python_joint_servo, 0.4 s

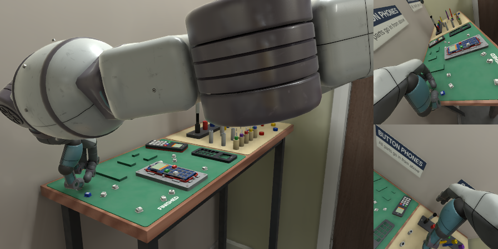R joints 84 25 -36 118 33 -115 47, 711 -82 1059, 0 0 -100, 100 0 0, 119, tips 21 -14 152, 30 130 154, 6 130 155. L joints 103 58 -83 70 120 -64 -72, 797 433 828, 0 0 -100, -31 95 0, 0, tips 24 -43 134, 27 -73 136, 9 -54 93. Torso joints 408. Camera 254 901 1146, 47 -84 -25, -87 -49 -1
right.servo_j([1.465, 0.429, -0.620, 2.067, 0.582, -2.009, 0.822])
right.gripper.move(0.119)
right.move_thumb(0.021, -0.014, 0.152)
right.move_index(0.030, 0.130, 0.154)
right.move_middle(0.006, 0.130, 0.155)
left.servo_j([1.791, 1.016, -1.450, 1.215, 2.089, -1.125, -1.248])
left.gripper.move(0.000)
left.move_thumb(0.024, -0.043, 0.134)
left.move_index(0.027, -0.073, 0.136)
left.move_middle(0.009, -0.054, 0.093)
torso.move(0.408)

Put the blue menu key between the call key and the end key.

left.servo_j([1.762, 1.034, -1.447, 1.244, 2.084, -1.094, -1.245])
left.move_middle(0.009, -0.054, 0.092)
